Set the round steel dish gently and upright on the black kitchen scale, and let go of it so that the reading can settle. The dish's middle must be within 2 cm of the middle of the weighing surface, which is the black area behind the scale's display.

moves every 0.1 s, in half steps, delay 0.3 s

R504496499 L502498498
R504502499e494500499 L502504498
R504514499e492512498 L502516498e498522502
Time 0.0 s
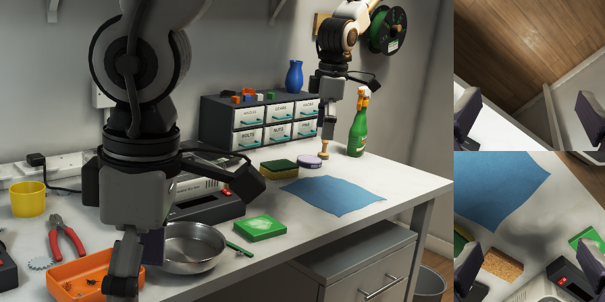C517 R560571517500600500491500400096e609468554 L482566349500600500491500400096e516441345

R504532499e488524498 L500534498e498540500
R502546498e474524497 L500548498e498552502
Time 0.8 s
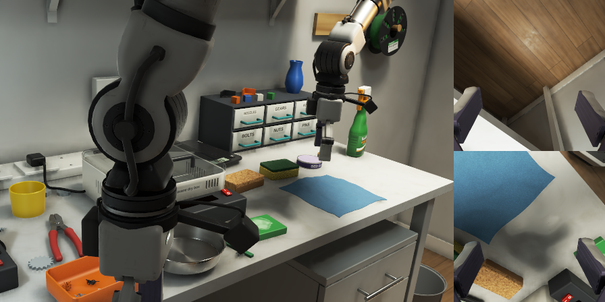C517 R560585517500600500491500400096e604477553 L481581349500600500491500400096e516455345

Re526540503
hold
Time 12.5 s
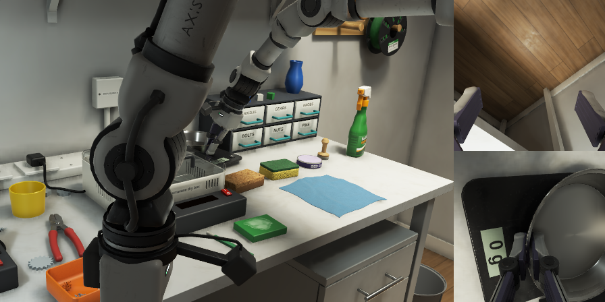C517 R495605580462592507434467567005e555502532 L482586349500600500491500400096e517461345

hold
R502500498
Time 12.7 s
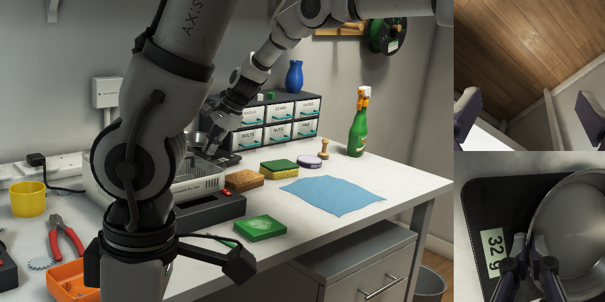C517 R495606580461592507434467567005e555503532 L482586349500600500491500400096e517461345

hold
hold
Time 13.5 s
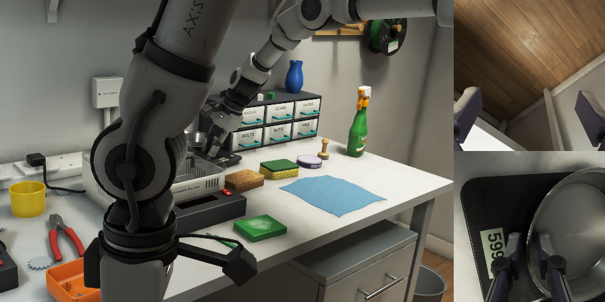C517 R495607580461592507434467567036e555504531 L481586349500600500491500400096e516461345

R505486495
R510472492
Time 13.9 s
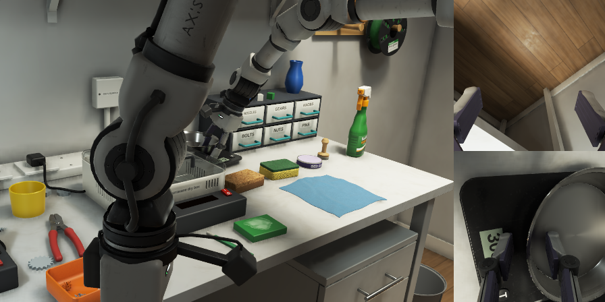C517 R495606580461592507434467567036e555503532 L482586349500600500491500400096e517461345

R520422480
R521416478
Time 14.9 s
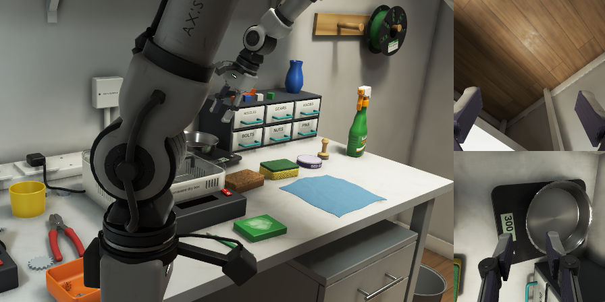C517 R502576574461592507434466567036e575472542 L482586349500600500491500400096e516461345

hold
hold
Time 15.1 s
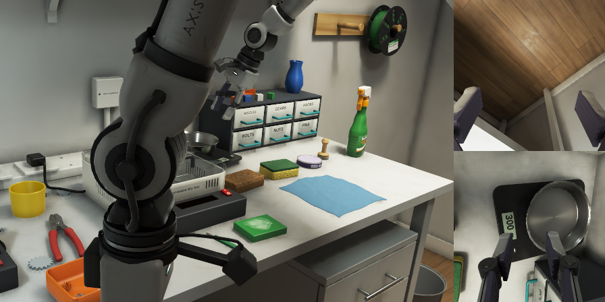C517 R502575574461592507434467567036e575471542 L482586349500600500491500400096e516461345

hold
R505494495
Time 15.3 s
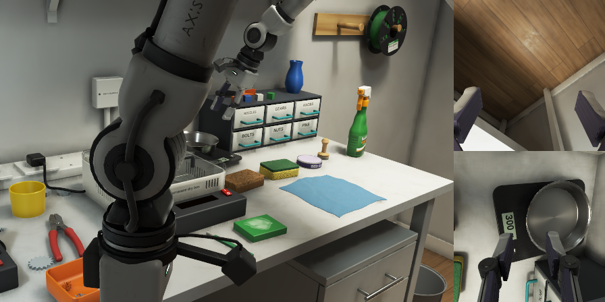C517 R502575574461592507434467567036e575471542 L482586349500600500491500400096e516461345

hold
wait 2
R505496497
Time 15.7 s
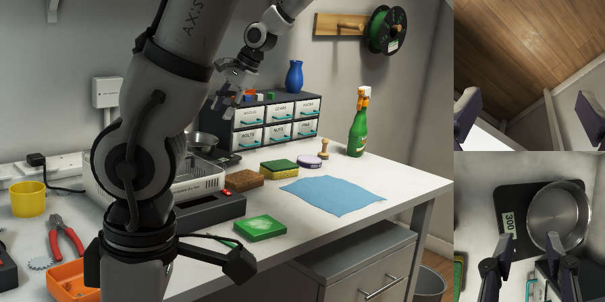C517 R502575573461592507434467567036e575471542 L482586349500600500491500400096e516461345

hold
hold
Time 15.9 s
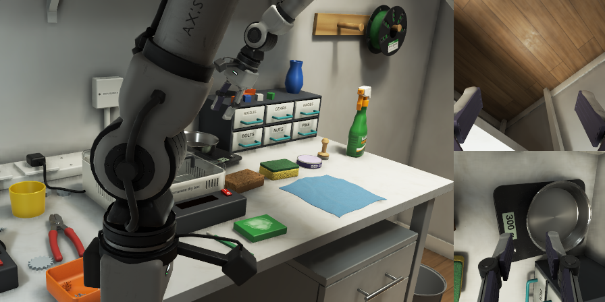C517 R502575573461592507434467567036e575471542 L482586349500600500491500400096e516461345

hold
hold
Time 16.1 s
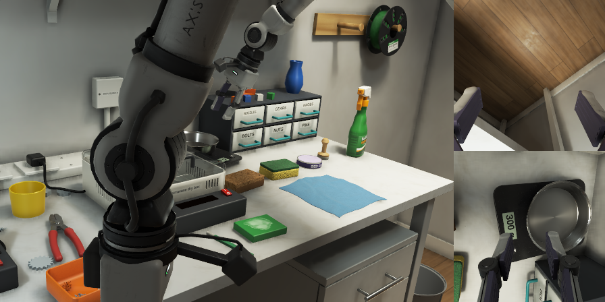C517 R502575573461592507434467567036e575471542 L482586349500600500491500400096e516461345

hold
hold
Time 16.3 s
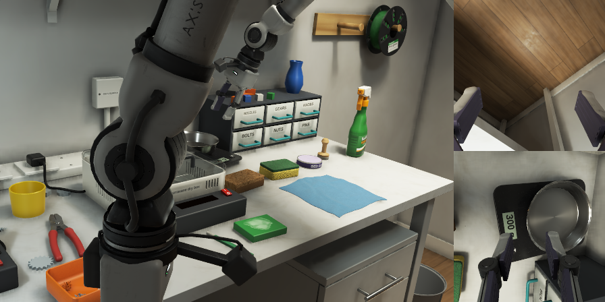C517 R502575573461592507434467567036e575471542 L482586349500600500491500400096e516461345

hold
hold
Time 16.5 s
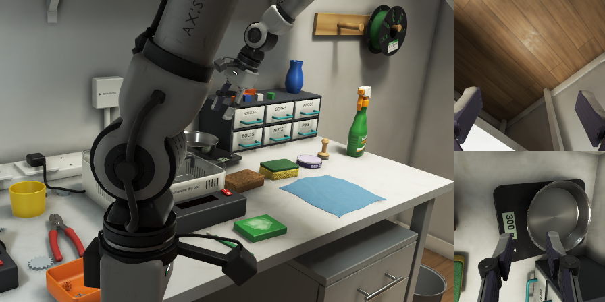C517 R502575573461592507434467567036e575471542 L482586349500600500491500400096e516461345

done
